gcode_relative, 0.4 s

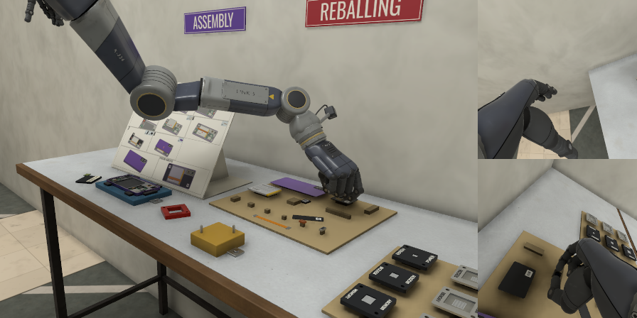R 397 -678 35, 15 -7 -99, -44 -90 0, 4, tips 18 33 106, 18 59 108, 6 45 63, -10 43 56, -22 42 51. L 493 278 446, 0 0 -100, -100 0 0, 96, tips 15 12 123, 21 -106 124, 4 -106 125, -13 -107 122, -28 -104 102. Base. Camera -424 -785 335, 89 38 -25, 40 -92 1

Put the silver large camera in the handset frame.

T1 G91 G1 X-14.5 Y51.9 Z28.9 A-0.5 B1.5 C13.1 S0.0
T2 G91 G1 X-0.1 Y0.2 Z0.0
